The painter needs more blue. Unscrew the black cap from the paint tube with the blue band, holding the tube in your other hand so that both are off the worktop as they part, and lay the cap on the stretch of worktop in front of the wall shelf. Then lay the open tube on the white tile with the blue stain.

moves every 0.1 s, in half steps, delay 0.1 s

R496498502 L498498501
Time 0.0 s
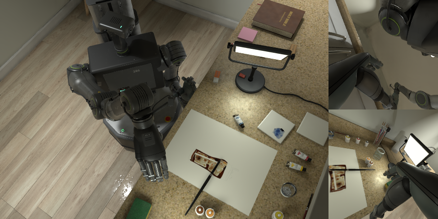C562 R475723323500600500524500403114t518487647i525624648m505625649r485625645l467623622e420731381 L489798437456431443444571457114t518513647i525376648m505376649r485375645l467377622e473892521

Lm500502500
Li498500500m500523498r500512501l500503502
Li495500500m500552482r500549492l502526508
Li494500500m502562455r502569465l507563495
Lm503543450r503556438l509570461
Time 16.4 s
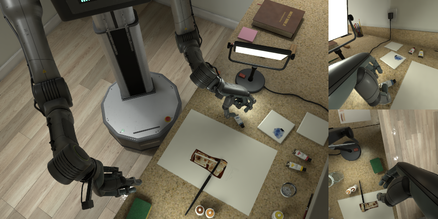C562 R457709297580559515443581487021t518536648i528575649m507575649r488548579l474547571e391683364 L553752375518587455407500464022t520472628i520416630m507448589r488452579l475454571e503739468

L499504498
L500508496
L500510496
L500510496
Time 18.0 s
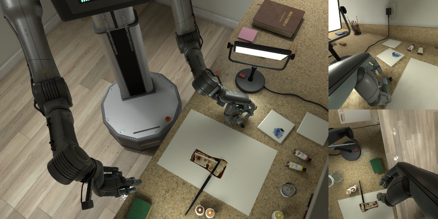C562 R457708297580559515443581487021t518536648i528575649m507575649r488548579l474547571e391683364 L555759371518587455407500464022t520472628i520416630m507448589r488452579l475454571e503739467

L501510493
L501508493
L500510496
L501510497
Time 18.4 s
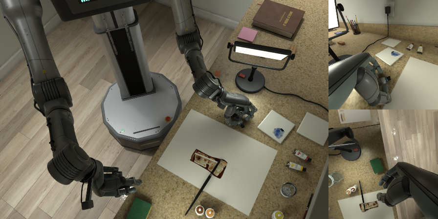C562 R457708297580559515443581487021t518536648i528575649m507575649r488548579l474547571e391683364 L555761370518588455407500464022t520472628i520416630m507448589r488452579l475454571e504739466

L500510500
L498512501
L498512501
L498512501
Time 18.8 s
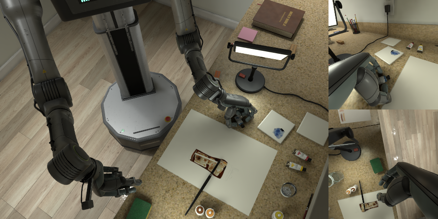C562 R457708297580559515443581487021t518536648i528575649m507575649r488548579l474547571e391683364 L556763370518587455407500464022t520472628i520416629m507448589r488452579l475454571e504739466

L498496501
Lt499500501
L498496501
hold
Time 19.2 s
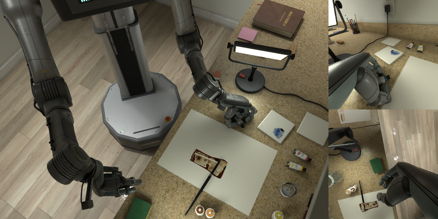C562 R457709297580559515443581487021t518536648i528575649m507575649r488548579l474547571e391683364 L556763370518587455407500464022t520472628i520416629m507448589r488452579l475454571e504739466

Li500501500
hold
Lt500497500i500503500
L499500503t501495500i501505500
Li501505500
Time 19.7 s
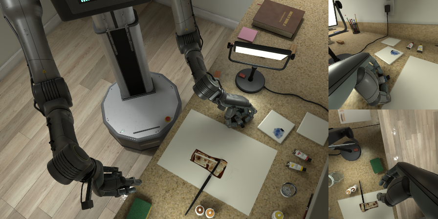C562 R457708297580559515443581487021t518536648i528575649m507575649r488548579l474547571e391683364 L555763370518587455407500464019t520470628i520418630m507448589r488452579l475454571e504739466

Li500505500
Lt500498500i500505500
Lt500498500i501505500
L498500501t500497500i501505500
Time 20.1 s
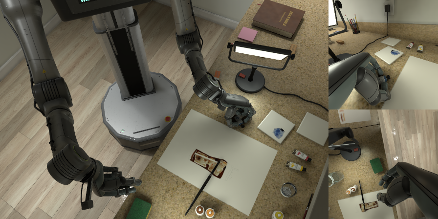C562 R457708297580559515443581487021t518536648i528575649m507575649r488548579l474547571e391683364 L555763370518587455407500464012t521466628i521425630m507448589r488452579l475454571e504739466

L498504501t500496500i501505500
Li500505500
Lt499497500i500505500
L499506503t499499499i500502499m500500499r500500499l500500499
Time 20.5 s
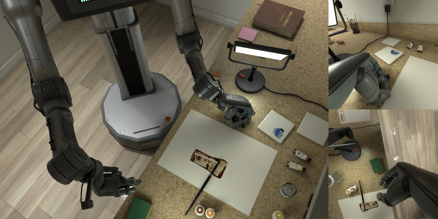C562 R457708297580559515443581487021t518536648i528575649m507575649r488548579l474547571e391683364 L555763370518587455407500464007t521464628i522430630m507448589r488452579l475454571e503739466

L498508501t500496498i501505497m500500497r500500497l500499497
L498510501t500492496i501507495m500500496r500500496l501500497
L498510501t500493497m500500496r500500496l501499497
Lt500492497i501508497m500500496r500500497l501499497
L499508503m500500496r500500497l501499497
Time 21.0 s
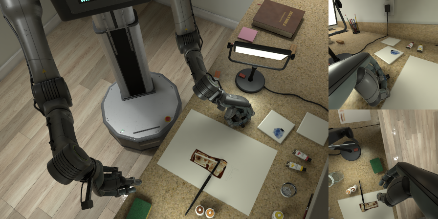C562 R457708297580559515443581487021t518536648i528575649m507575649r488548579l474547571e391683364 L555763370518587455407500464005t522463627i522431628m507448584r488452575l475453568e503739466

Lt499493498m500500496r500500497l500500497
L499506503m500500496r500499497l500500497
Lm500500496r500499497l500500497
L499508503m500500497r500499497l500499498
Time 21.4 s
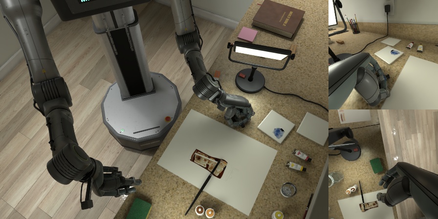C562 R457708297580559515443581487021t518536648i528575649m507575649r488548579l474547571e391683364 L555763370518587455407500464005t522463627i522431628m508448579r489452571l475453564e503739466

Lm500499497r499499497l500499498
hold
L499506503
Lm500499499r500498499l500499499
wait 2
R508504503 L498484501500502500500
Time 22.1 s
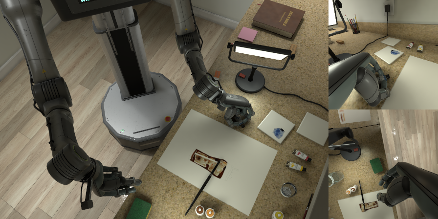C562 R457708297580559515443581487021t518536648i528575649m507575649r488548579l474547571e391683364 L555763370518587455407500464006t522463627i522431629m508446574r488449567l474451560e503739466

R518510505 L495460498
R525514506 L483432486496510500500
R526516508 L465416472490520498500t501495499i501505498
R523514507 L446426454485530496500t501497499i501503499
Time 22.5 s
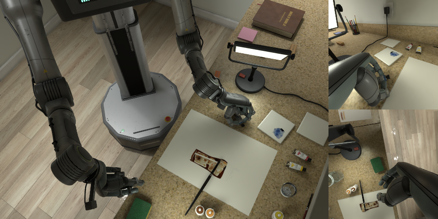C562 R459710297580559515443581487021t518536648i528575649m507575649r488548579l474547571e393683365 L555760369517587455407500464006t520462627i522431629m508446574r488449567l474450560e504739465

R519512507 L432444443482538495500m500500501l500500501
R515510504 L424462434480542496500t500496498i500505498
R512508503 L423470432478544495500t500495498i500506497
L422474430478546495500t500494498i501506497l501500500
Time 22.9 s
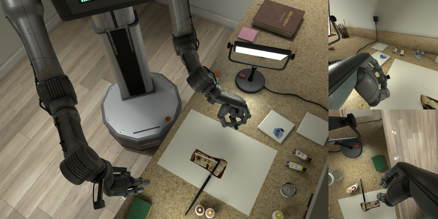C562 R463712297580559515443581487021t518536648i528575649m507575649r488548579l474547571e395683366 L547749362511584446402500480007t521463628i522430630m507446575r488449567l474450561e498739464

R504502505 L422474430478546495500i502507496
R500498504 L422472430478546495500t501493497i501508496
L422472430477546497500t501492497i501508496
L421474428477546497500
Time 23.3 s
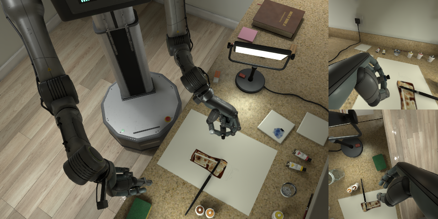C562 R465713298580559515443581487021t518536648i528575649m507575649r488548579l474547571e396683366 L534745350498577436400502505006t520463628i522431629m507446575r488449567l474450561e492739464

L423474427477546497500
L423476427476546496500
L423474427478546495500
L423474427479546497500
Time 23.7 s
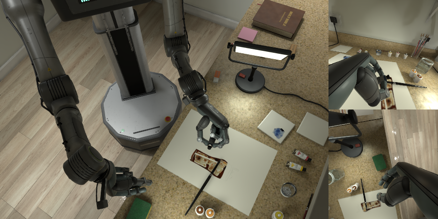C562 R465713298580559515443581487021t518536648i528575649m507575649r488548579l474547571e396683366 L519740336481568430406507532006t520463628i522431629m507446575r488449567l474450561e489739462

L423474427479546497500
L423474427477546497500
L425474426477546497500
L425474426479546497500
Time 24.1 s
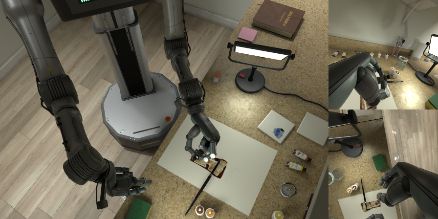C562 R465713298580559515443581487021t518536648i528575649m507575649r488548579l474547571e396683366 L506736324464561429417514554006t520463628i522431629m507446575r488449567l474450561e490738457

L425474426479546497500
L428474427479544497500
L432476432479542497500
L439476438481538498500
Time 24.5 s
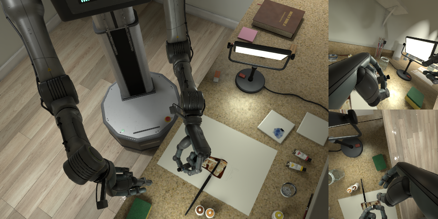C562 R465713298580559514443581487021t518536648i528575649m507575649r488548579l474547571e396683366 L494733313450555433431522569006t520463628i522431629m507446575r488449567l474450561e493734448

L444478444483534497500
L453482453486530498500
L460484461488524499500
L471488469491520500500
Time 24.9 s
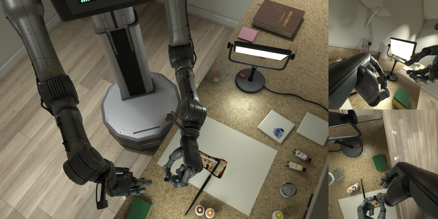C562 R465713298580559515443581487021t518536648i528575649m507575649r488548579l474547571e396683366 L483729303437549440449531580006t520463628i522431629m507446575r488449567l474450561e495730439

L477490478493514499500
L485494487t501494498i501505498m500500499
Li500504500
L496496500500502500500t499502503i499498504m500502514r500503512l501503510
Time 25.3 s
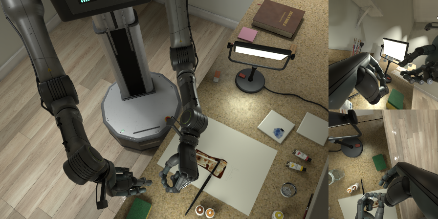C562 R465713298580559515443581487021t518536648i528575649m507575649r488548579l474547571e396683366 L478727298432547444457535583000t521455625i523439626m508446575r488449567l474450561e497727434

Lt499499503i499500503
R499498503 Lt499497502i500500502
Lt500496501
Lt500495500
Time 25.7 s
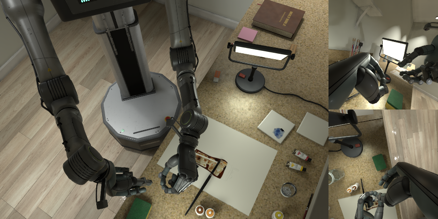C562 R464713298580559515443581487021t518536648i528575649m507575649r488548579l474547571e396683366 L478727298431547445457535583000t521455628i522438630m508449587r488452578l475454570e497727433

L499496503499502498500t500501499i500501499
L500496504499506492500t500506500i499495499
L502494504499512483500t500513501i498487499
L504492505498520472500t500514502i498483500
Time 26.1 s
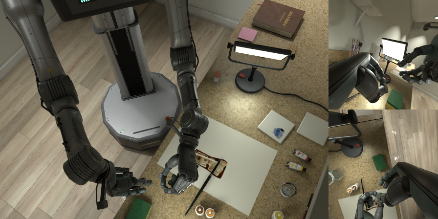C562 R465713297580559515443581487021t518536648i528575649m507575649r488548579l474547571e396683366 L478727298431548445458536584000t520454628i522437630m508448589r488452579l475453571e497727433

L504490505496526462500t500511501
L504490505492534453500t500505499
L500490504491542447500
L499486503488550440500
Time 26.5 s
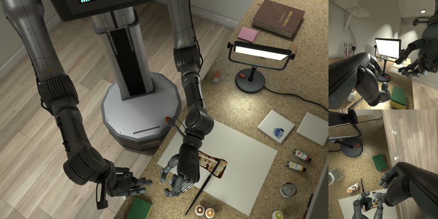C562 R465713297580559515443581487021t518536648i528575649m507575649r488548579l474547571e396683366 L479727299435559453477544587017t520469629i520420630m508448589r488452579l475453571e502724430

R497498503 L496486502487556438500
L496488502483560438500
L495492504481562438500
L499496507480562441500
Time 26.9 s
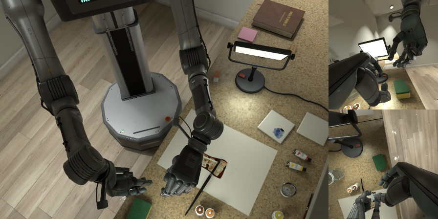C562 R465713298580559515443581487021t518536648i528575649m507575649r488548579l474547571e396683366 L479726299446576465518551584017t520469628i520420630m508448589r488452579l475453571e508717421

L501500513478564442500
L507504516479566444500
L514510522478568446500
L521518528477568449500
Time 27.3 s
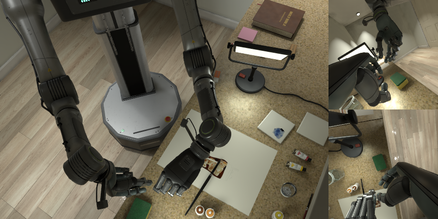C562 R465713298580559515443581487021t518536648i528575649m507575649r488548579l474547571e396683366 L480727301462588471561547563017t520469628i520420630m508448589r488452579l475453571e512708413

L529526535478570451500
L538532544477572453500
L550538552478572455500
L559542561479572459500
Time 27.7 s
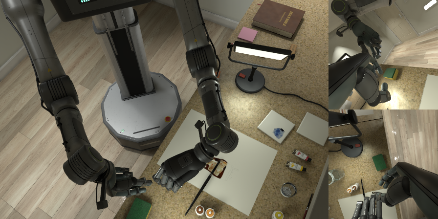C562 R464713297580559515443581487021t518536648i528575649m507575649r488548579l474547571e396683366 L485732305476592470590532528017t520469628i520420630m508448589r488452579l475453571e515701407

L566548567481572463500
L570548572483568468500
L570550572488562473500
L562552564492554477500
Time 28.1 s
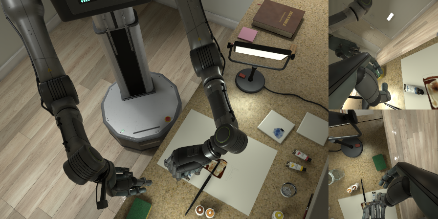C562 R465713298580559515443581487021t518536648i528575649m507575649r488548579l474547571e396683366 L496739315484593466598513487017t520469628i520420630m508448589r488452579l475453571e519699407

L552554551494544483500
L531556530497528488500
L514554511499516494500
L501548502
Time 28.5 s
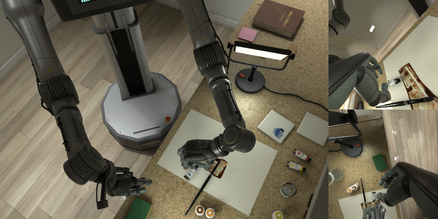C562 R465713298580559515443581487021t518536648i528575649m507575649r488548579l474547571e396683366 L505748323484592465592501462017t520469628i520420630m508448589r488452579l475453571e522699409

L497536497
hold
hold
hold
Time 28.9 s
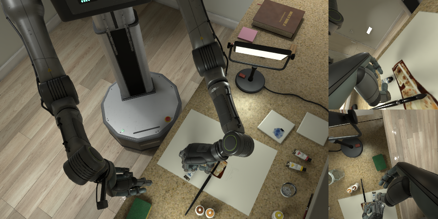C562 R465714297580559515443581487021t518536648i528575649m507575649r488548579l474547571e396683366 L505755322484593466591501459017t520469628i520420630m508448589r488452579l475453571e520698407

hold
hold
L493506499
L489516494
L486524493499502498500
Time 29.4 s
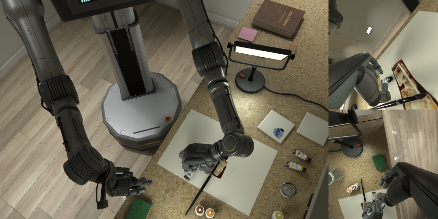C562 R465713298580559515443581487021t518536648i528575649m507575649r488548579l474547571e396683366 L505755322484593466591500459017t520469628i520420630m508448589r488452579l475453571e520698406

L489528494
L490526498
L494522501
hold
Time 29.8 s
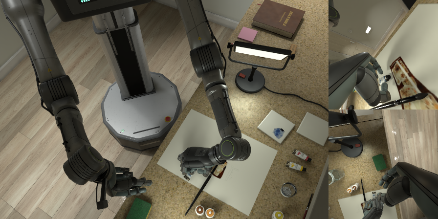C562 R465713297580559515443581487021t518536648i528575649m507575649r488548579l474547571e396683366 L504760320485593466591500458017t520469628i520420630m508448589r488452579l475453571e518696404

L497506503
hold
hold
hold
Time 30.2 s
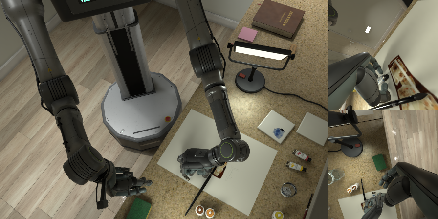C562 R465713298580559515443581487021t518536648i528575649m507575649r488548579l474547571e396683366 L503762320485593466591500458017t520469628i520420629m508448589r488452579l475453571e517695403

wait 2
Lt500496500i500503501
Lt500495500i500505501
Li500505500
Li501505500
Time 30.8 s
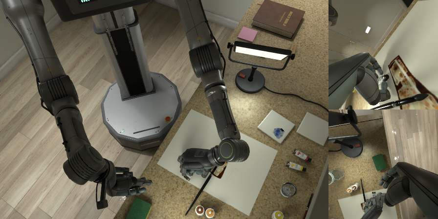C562 R465713298580559515443581487021t518536648i528575649m507575649r488548579l474547571e396683366 L503762320485593466591500458013t520466628i520422630m508448589r488452579l475453571e517695403

Lt500499500i501505500
Lt500498500i501505500
Lt500498500i500505500
L498498505t500500499i500505500
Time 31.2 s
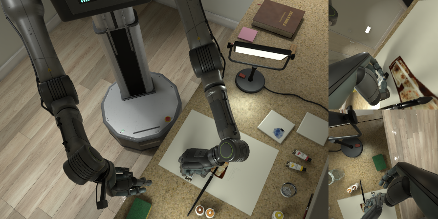C562 R464713298580559515443581487021t518536648i528575649m507575649r488548579l474547571e396683366 L503762320485593466591500458007t520463628i521427630m508448589r488452579l475453571e517695403

Li500502499
Lt501496498i501504498m500500498r500500498l500500499
Lt501493498i501506497m500500496r500500496l501500497
Lt501493498
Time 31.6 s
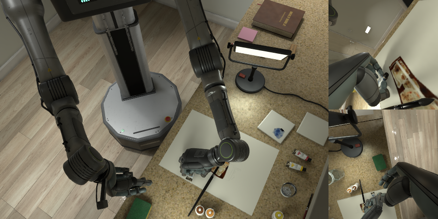C562 R465713298580559515443581487021t518536648i528575649m507575649r488548579l474547571e396683366 L503762320485593466591500458006t521463627i522429629m508448587r488452578l475453570e517695403

Lm500500496r500500496l501499497
Lm500500496r500500497l501499497
Lm500500496r500500497l500500497
Lt500494498i501507497m500500496r500499497l500500497
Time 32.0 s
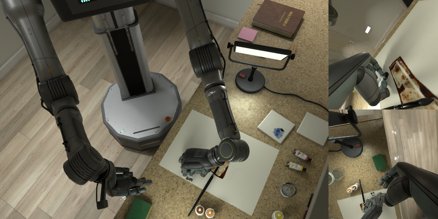C562 R465713298580559515443581487021t518536648i528575649m507575649r488548579l474547571e396683366 L503762320485593466591500458005t521462628i521429630m508448582r488452573l475453566e517695403

hold
Lm500500496r500499497l500499497
hold
Lm500499497r500499497l500499498
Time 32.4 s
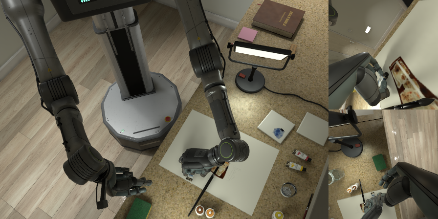C562 R465713298580559515443581487021t518536648i528575649m507575649r488548579l474547571e396683366 L503762320485593466591500458005t521462628i521429630m508448577r489451569l475452562e517695403

hold
hold
L496494506498492501500m500499499r499498499l500499499
L494492507498486501500
L492488510498476501500i501506498l500499500
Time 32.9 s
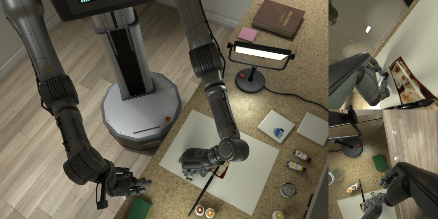C562 R465714297580559515443581487021t518536648i528575649m507575649r488548579l474547571e396683366 L503762320485593466592500460006t521462628i521430630m508447574r488449567l474451560e518696404

L488486512500468500500t500496499i500504499m500500501
L484486514500460500500t500497499m500501503r500501502l501501502
L482488515498456501500i501504498
L482490515498452501500m500500503r500501502l501501502
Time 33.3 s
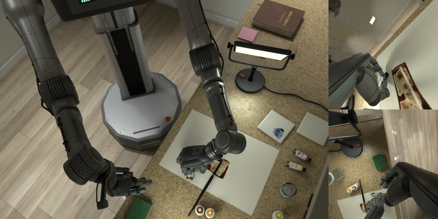C562 R465713298580559515443581487021t518536648i528575649m507575649r488548579l474547571e396683366 L502760322492593464597499477006t521462628i521429630m508447576r488449568l474451561e518705412

L482490515498450501500m500500502
L482492515498450501500r500500501l500500501
L482494515498450501500t500496498
L482496515498452501500t501495498i501505498m500500499r500500499
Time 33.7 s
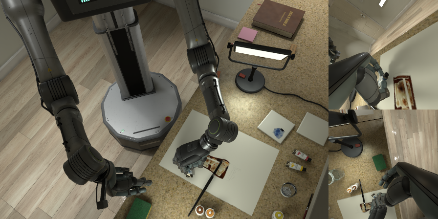C562 R465713298580559515443581487021t518536648i528575649m507575649r488548579l474547571e396683366 L500759324502593462600499504006t521462628i522430630m508447579r488450570l474451563e515715422

L484496514498452501500i501505497m500499498r500499498l501499499
L482498515500450500500t501494498i501506497m500499497l500499498
L482498515500450500500t500493498i501507497r500499498
L482498515500450500500m500500498
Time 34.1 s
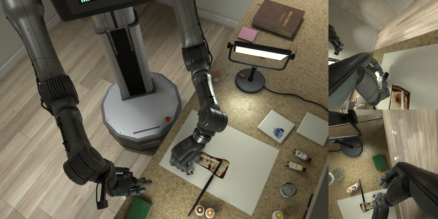C562 R465713298580559515443581487021t518536648i528575649m507575649r488548579l474547571e396683366 L498759326512593464595500531006t521462628i522430630m508446576r488449568l474450562e510722430

L483500512497452499500t500493497
L484502514497452499500
L486502513497454499500
L485502511500456500500
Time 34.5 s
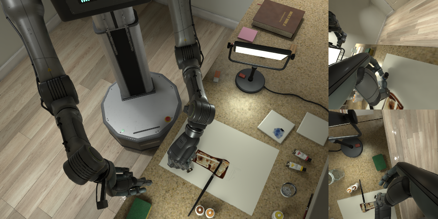C562 R465713298580559515443581487021t518536648i528575649m507575649r488548579l474547571e396683366 L496760328520593468585500553006t521462628i522429631m508446575r488449567l474450561e502728436

L488504512500460500500
L487504510499466498500
L491504509499472498500
L493504508499478498500
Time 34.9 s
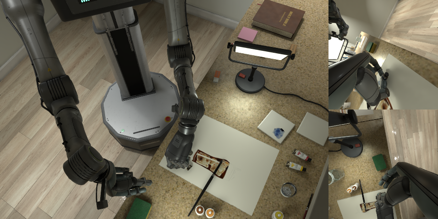C562 R464713298580559515443581487021t518536648i528575649m507575649r488548579l474547571e396683366 L495761330527593474569500572006t521462628i522429631m508446575r488449567l474450561e494731440

L494502505499482498500
L495502504t501496498i501505497
Lt500497499i500504498m500500501
L497500503500498500500m500501503r500501502l501501501
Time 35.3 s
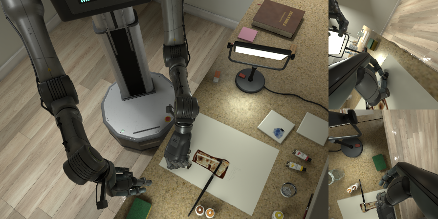C562 R464713298580559515443581487021t518536648i528575649m507575649r488548579l474547571e396683366 L494762330530592476562500579006t521462628i522429630m508446575r488449567l474450561e489732442

Ll501501502
Lm500501503r500501502l501501502
hold
Lt500498499i500502499m500500501
Lt501500500i500501500m500500499r500500499l500500499
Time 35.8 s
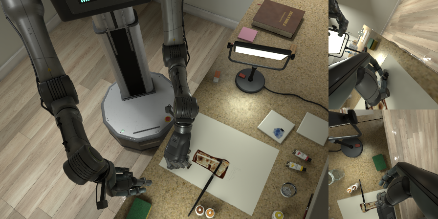C562 R464713298580559515443581487021t518536648i528575649m507575649r488548579l474547571e396683366 L494762330530592477561500579006t521462628i521429630m508448579r488450570l474452563e488732442

Lt500501500i500499500
Lt500501500
Lt500501500i500499500
Lt500501500i500498500
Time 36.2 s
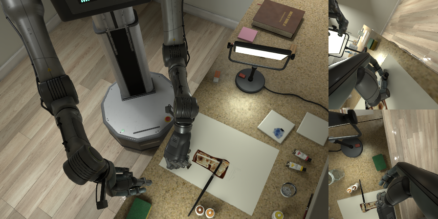C562 R464713298580559515443581487021t518536648i528575649m507575649r488548579l474547571e396683366 L494762330530592477561500579008t521464628i521428631m508448578r488450569l474452562e488732442

Lt499505500i499494500r500500501
Lt499508501i499490499m500500505r500501502l501502503
Lt499508501i499491499m500500507l501503504
Lt499503499m500500507r500503504l501501506
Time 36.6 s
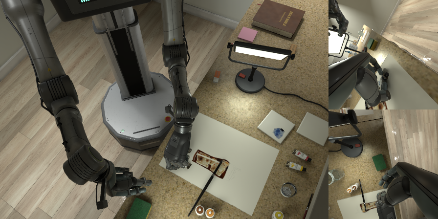C562 R464713298580559515443581487021t518536648i528575649m507575649r488548579l474547571e396683366 L494762330530593477561500579016t520469629i520422630m508448579r488451570l474452563e488732442

Lt500500499m500500505r500503504
Lm500500503r500502504l500499503
Lm500500502l500500502
Lr500499502l500500502
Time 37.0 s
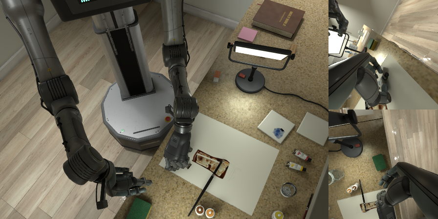C562 R464713298580559515443581487021t518536648i528575649m507575649r488548579l474547571e396683366 L494762330530593477561500579022t520472628i520417630m508448587r489454575l475454569e488732442

hold
Lr500499501
L499490503r500499502
L501478502501500502500
L500470500506500508500
L502472499511500515500
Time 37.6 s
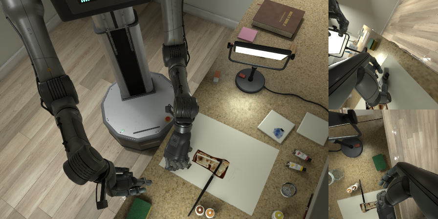C562 R464713298580559515443581487021t518536648i528575649m507575649r488548579l474547571e396683366 L494761330530593477561500579022t520472628i520417630m508448588r489453578l474454571e489732442

L503478497519502522500
L506482495524502529500
L508486494526502532500
L509486496527502536500
